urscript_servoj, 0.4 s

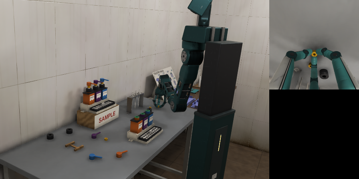R joints 22 10 112 -11 -80 -160, 467 -167 25, 9 2 -100, -74 67 -6, 14, tips 0 -15 152, 13 8 152, -14 8 152. Torso joints 687. Base. Camera -895 1267 702, 73 -63 -28, -64 -76 6
servoj([0.3755, 0.1796, 1.9461, -0.1913, -1.3895, -2.7942])
rq_move(231)
set_thumb([0.000, -0.015, 0.152])
set_index([0.013, 0.008, 0.152])
set_middle([-0.014, 0.008, 0.152])
set_torso([0.687])
set_base([0.000, 0.000, 0.0000])

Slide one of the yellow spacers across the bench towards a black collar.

servoj([0.3716, -0.0080, 2.1708, -0.2213, -1.4351, -2.7669])
rq_move(255)
set_thumb([0.000, -0.013, 0.151])
set_index([0.010, 0.006, 0.150])
set_middle([-0.011, 0.006, 0.150])
set_base([0.000, 0.000, 0.0001])
